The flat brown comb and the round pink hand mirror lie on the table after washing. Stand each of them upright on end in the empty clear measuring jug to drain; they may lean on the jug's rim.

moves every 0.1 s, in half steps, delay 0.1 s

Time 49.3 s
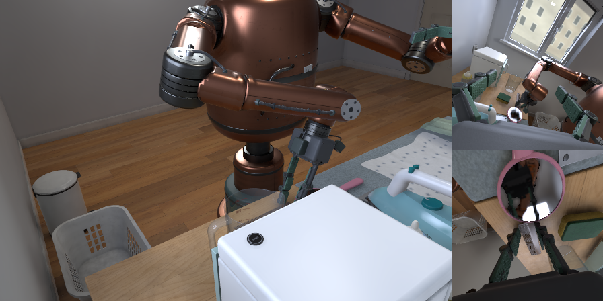C528 R532639429466591478554500416039e475553420 L610549435409507459459478588138e660578544

R498466503500502497500
R496436502496506495500
R493416502493512490500
R492406504489522484500
R489408504486530479500
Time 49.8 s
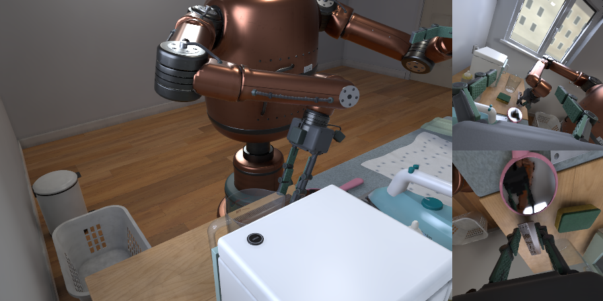C528 R532628429469592477551495414039e470545420 L610549435409507459459478588138e660578544

R486412505484534475500
R485416504482534474500
R483418502480536473500
R482420501482536474500
R481422498482536474500
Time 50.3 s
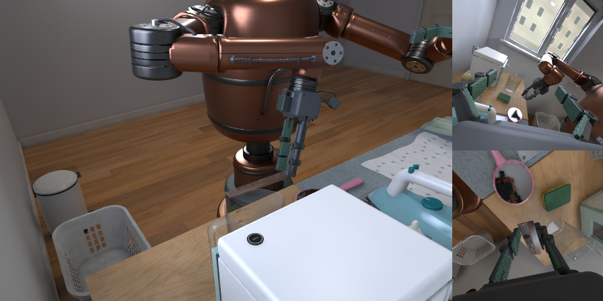C528 R529609430480594471525476406039e459536422 L610549435409507459459478588138e660578544

R481422496482536474500
R479426494480536473500
R479428494480536473500
R478432493482536474500
R478432489481536476500
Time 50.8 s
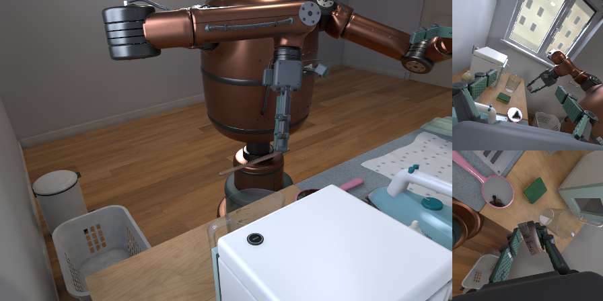C528 R525595429490592463497463407039e450529425 L610549435409507459459478588138e660578544

R478436486481536476500
R478438483480534473500
R477442480480534473500
R477444478480536473500
R476448475480536473500e462472527
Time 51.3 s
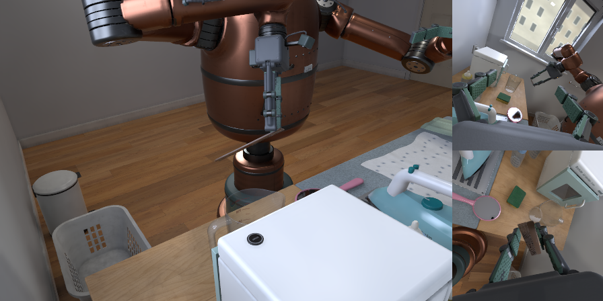C528 R520580425497587451462454420039e438521431 L610549435409507459459478588138e660578544

R478452473480536473500e464476525
R478454469480536473500e466478525
R478458466480536473500
R479462464482536474500
R480466463480534473500
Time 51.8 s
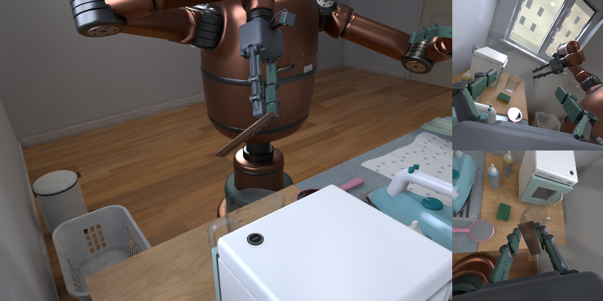C528 R515570419500580439434455441039e431517436 L610549435409507459459478588138e660578544

R481470458480534473500
R482472457480536473500
R482476454480536473500
R483478452480536473500
R486482452479536474500
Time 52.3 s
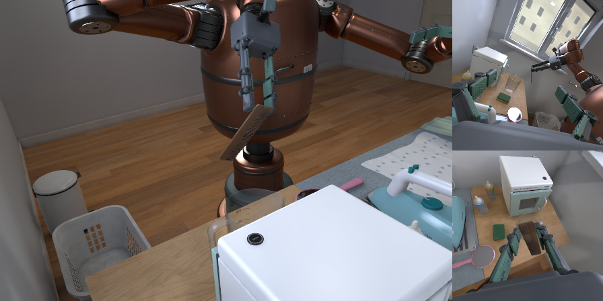C528 R511564410498571429413464467039e428517438 L610549435409507459459478588138e660578544

R486486452479536474500
R487490450480536473500
R488492449480534473500
R490494447480534473500
R491496448480534473500
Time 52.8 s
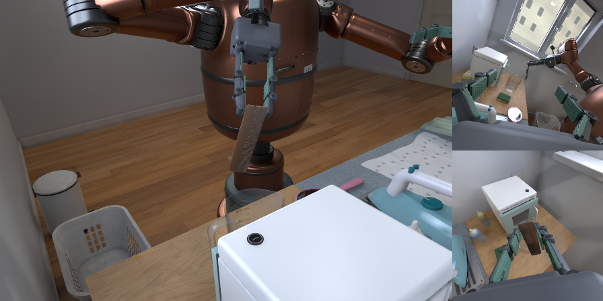C528 R508561399491561421402480496039e429519437 L610549435409507459459478588138e660578544

R493500450481532476500
R496502452484528478500
R496502459488522483500
R497504468491516488500
R498502479
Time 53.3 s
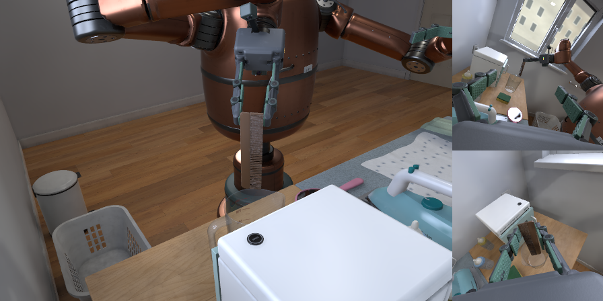C528 R507561388483554417402497518039e432522434 L610549435409507459459478588138e660578544

R500502487497504498500
R499500494498502499500
hold
hold
hold
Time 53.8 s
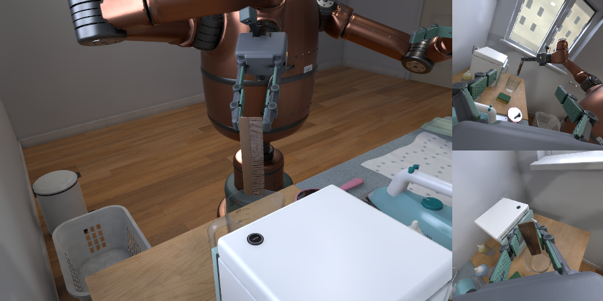C528 R507562386482553417402500521039e432523434 L610549435409507459459478588138e660578544

R500516497e497498500
R499538494
R496574489501500498500
R494604485
R493622482501498498500
R493624482
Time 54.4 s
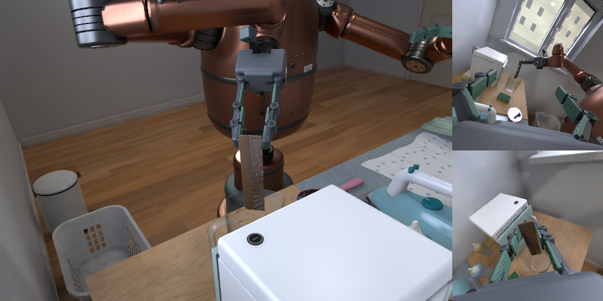C528 R507572384482553417402500522039e432526433 L610549435409507459459478588138e660578544

R494612485
R494600488e504538491
R497582490
R498568493
R499548494
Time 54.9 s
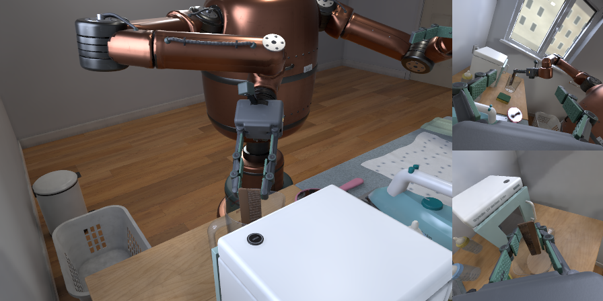C528 R505597381482553417402500521039e434537431 L610549435409507459459478588138e660578544

R498530496
R498514499
hold
hold
hold
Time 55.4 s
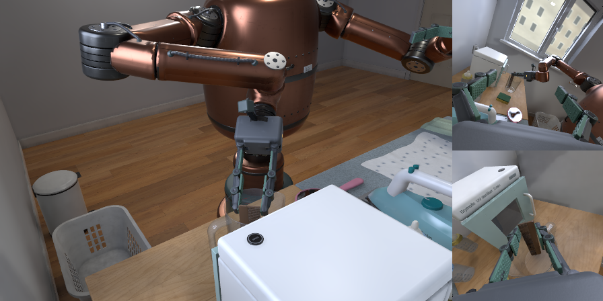C528 R505603380483553417402500521039e434539431 L610549435409507459459478588138e660578544

R500500500500500500515
hold
hold
hold
hold
hold
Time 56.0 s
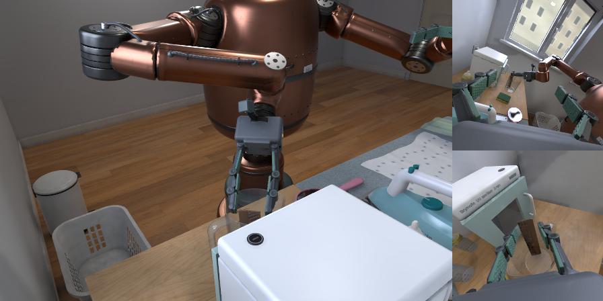C528 R505603380483553417402500521054e434539431 L610549435409507459459478588138e660578544

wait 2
R501486508
R504470515500500500540
R507444528501502498540
R510430540505504496540
R517440550512508491540
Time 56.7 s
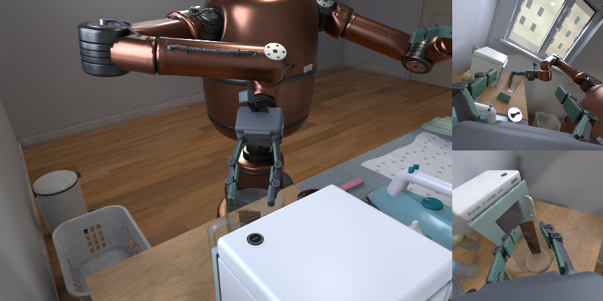C528 R506595384482554418402501521069e434536431 L610549435409507459459478588138e660578544

R524464555521512486540
R530494557527516480540
R535510556531518478540
R540522557534518475540e525508486
R544526558535518476534
